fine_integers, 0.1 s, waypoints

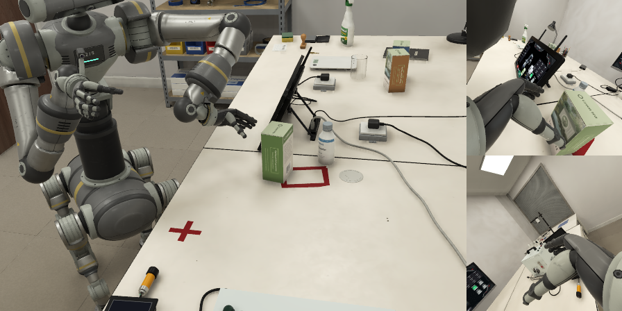R 633 -61 1124, 75 65 -13, 66 -74 11, 81, tips 13 -10 103, 18 89 104, 3 90 105, -11 90 102, -24 88 86. L 587 342 899, 65 52 -55, 65 -76 4, 81, tips 13 10 103, 18 -89 104, 3 -89 105, -11 -90 102, -24 -88 86. Camera 1628 -280 1515, -76 41 -50, 51 86 -7
63269,-6133,112400,-19316,-8374,-17646,8060,1252,-1035,10329,1775,8898,10428,330,8962,10528,-1055,8989,10218,-2366,8784,8576,58727,34168,89886,-23695,-9004,-12963,8060,1261,1031,10331,1775,-8900,10427,334,-8949,10526,-1056,-9013,10209,-2359,-8787,8574

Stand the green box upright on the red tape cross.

63294,-6131,112410,-19307,-8387,-17648,8060,1252,-1034,10329,1776,8898,10428,330,8961,10528,-1056,8989,10218,-2366,8784,8577,59334,34262,89060,-23151,-8465,-12968,8060,1259,1028,10332,1775,-8898,10428,334,-8947,10526,-1057,-9014,10208,-2359,-8786,8575
